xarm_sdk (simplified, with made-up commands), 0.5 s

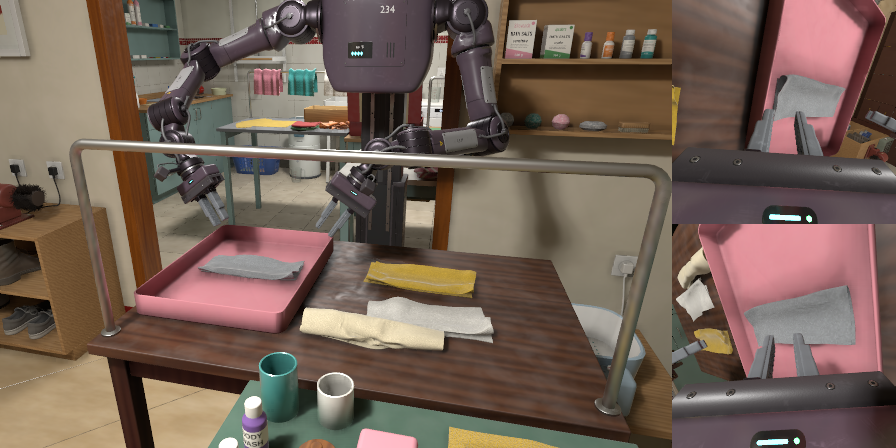R 426 -324 134, 19 55 -81, -14 -80 -58, 22. L 419 -56 131, 19 -56 -81, 14 -80 58, 25. Base. Camera 1380 200 510, -91 -22 -35, -24 97 0
right.set_servo_cartesian([426.2, -324.4, 133.8, -144.3, -4.3, -13.2])
right.set_gripper_position(168)
left.set_servo_cartesian([419.3, -56.4, 130.8, 144.1, -4.4, 12.8])
left.set_gripper_position(193)
base.move(0.0, 0.0, 0.0)

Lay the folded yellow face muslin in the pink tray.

right.set_servo_cartesian([423.7, -242.1, 145.7, -151.9, -9.4, 6.8])
right.set_gripper_position(207)
left.set_servo_cartesian([419.1, 8.0, 139.7, 151.8, -9.4, -6.9])
base.move(0.1, 0.0, 0.0)
